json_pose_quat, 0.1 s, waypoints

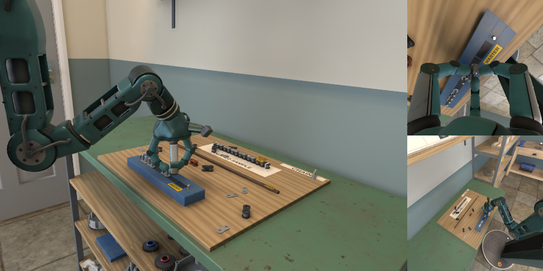R 352 -88 64, 0 0 -100, -100 -5 0, 18, tips 0 -19 137, 15 8 136, -15 8 136. Base. Camera -4 -648 368, 60 74 -30, 78 -62 3
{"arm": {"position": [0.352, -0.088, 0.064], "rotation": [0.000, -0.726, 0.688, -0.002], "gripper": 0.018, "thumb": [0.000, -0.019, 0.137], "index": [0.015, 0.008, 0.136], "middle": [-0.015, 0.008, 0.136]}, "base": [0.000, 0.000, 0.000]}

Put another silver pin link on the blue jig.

{"arm": {"position": [0.351, -0.088, 0.057], "rotation": [0.000, -0.732, 0.682, -0.002], "gripper": 0.005, "thumb": [0.000, -0.014, 0.133], "index": [0.013, 0.005, 0.135], "middle": [-0.013, 0.005, 0.134]}}
